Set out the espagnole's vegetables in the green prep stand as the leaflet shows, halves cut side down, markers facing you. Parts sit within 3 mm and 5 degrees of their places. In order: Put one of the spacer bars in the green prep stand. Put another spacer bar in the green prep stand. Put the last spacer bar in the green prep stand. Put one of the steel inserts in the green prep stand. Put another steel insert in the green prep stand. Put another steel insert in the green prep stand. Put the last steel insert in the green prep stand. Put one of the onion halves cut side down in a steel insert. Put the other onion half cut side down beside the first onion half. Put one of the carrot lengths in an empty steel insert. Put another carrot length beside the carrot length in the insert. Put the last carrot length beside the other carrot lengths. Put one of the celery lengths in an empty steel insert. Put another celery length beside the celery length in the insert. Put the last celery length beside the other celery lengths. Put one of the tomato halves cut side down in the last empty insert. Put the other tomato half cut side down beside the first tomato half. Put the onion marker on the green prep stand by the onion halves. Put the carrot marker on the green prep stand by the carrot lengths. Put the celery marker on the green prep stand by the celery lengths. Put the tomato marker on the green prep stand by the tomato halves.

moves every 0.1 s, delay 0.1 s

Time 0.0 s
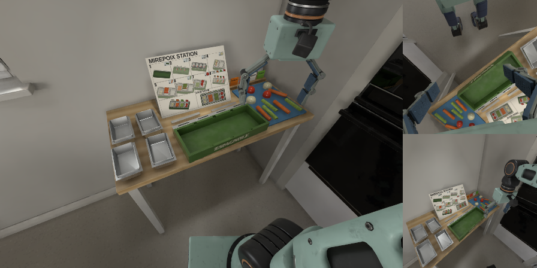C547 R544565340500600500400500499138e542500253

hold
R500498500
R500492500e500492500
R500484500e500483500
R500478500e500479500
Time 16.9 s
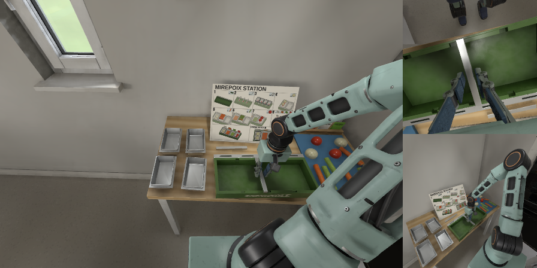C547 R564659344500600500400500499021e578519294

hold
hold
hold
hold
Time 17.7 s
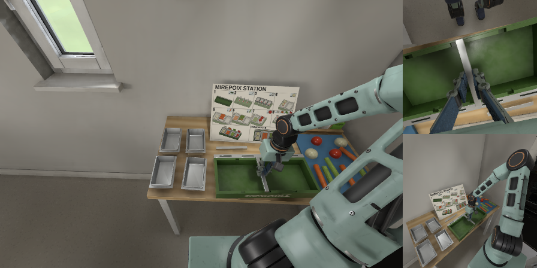C547 R565657344495600501400495498015e580519291

R511498502502500514500
R509498501502500511500
R505499501501500506500
R502500500
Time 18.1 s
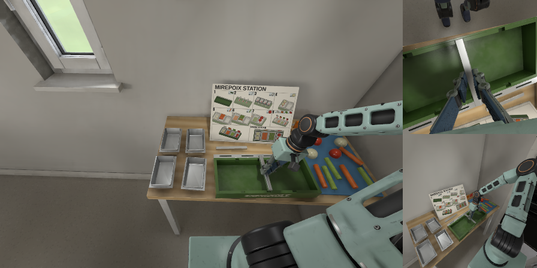C547 R569656344477597503403477498015e595527281

hold
R499501500500500500500
R500500500
R500500500
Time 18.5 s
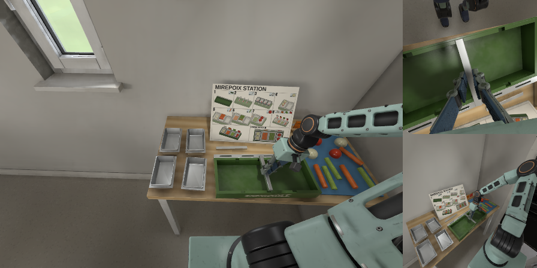C547 R569657344476597503403476498015e596528280

R499502500
R499505501
R499506501
R499505501
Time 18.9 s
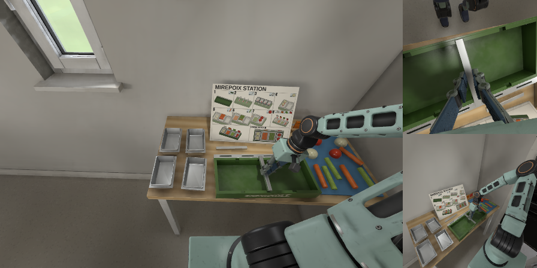C547 R569658345476597503403476498015e596528281

R500503499
R500502497499500500500
R500501497498500500500
R500501499497500500500
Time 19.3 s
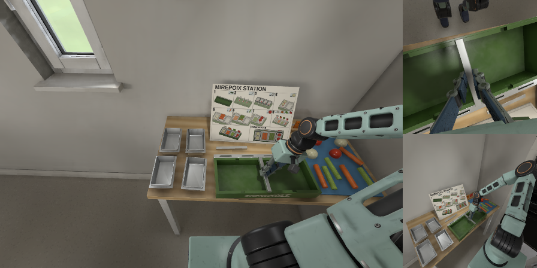C547 R569659344476597503403476498015e597529282

R501502499498500499500
R502501499499500498500
R501502499499499494500
R499503499499499488500
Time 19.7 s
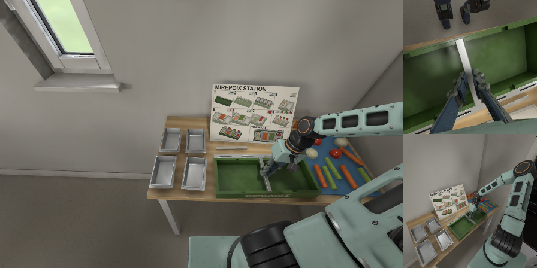C547 R569660344478598500402478499015e596529284

R498504499500499487500
R498504499500499489500
R499505499500500491500
R499505499500500494500
